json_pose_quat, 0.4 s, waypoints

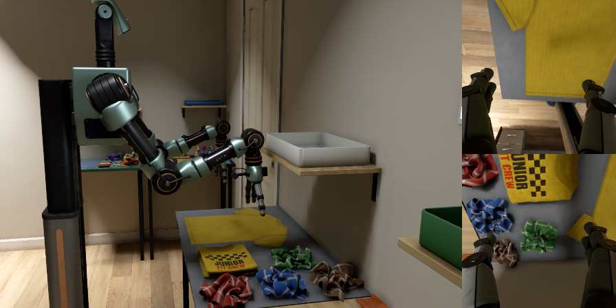R 550 -164 981, 8 0 -100, 0 100 0, 126, tips 0 -75 146, 12 74 147, -12 74 147. L 524 331 964, 0 0 -100, 0 -100 0, 126, tips 0 75 145, 12 -74 147, -12 -74 147. Base. Camera 166 -1489 1413, 21 96 -18, 98 -21 1
{"right": {"position": [0.550, -0.164, 0.981], "rotation": [0.040, 0.000, 0.999, -0.001], "gripper": 0.126, "thumb": [0.000, -0.075, 0.146], "index": [0.012, 0.074, 0.147], "middle": [-0.012, 0.074, 0.147]}, "left": {"position": [0.524, 0.331, 0.964], "rotation": [0.001, 1.000, 0.000, -0.001], "gripper": 0.126, "thumb": [0.000, 0.075, 0.145], "index": [0.012, -0.074, 0.147], "middle": [-0.012, -0.074, 0.147]}, "base": [0.000, 0.000, 0.000]}

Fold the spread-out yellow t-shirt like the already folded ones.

{"right": {"position": [0.550, -0.165, 0.981], "rotation": [0.040, 0.000, 0.999, 0.000]}, "left": {"position": [0.523, 0.330, 0.965], "rotation": [0.000, 1.000, 0.000, -0.001]}, "base": [0.005, 0.013, -0.002]}
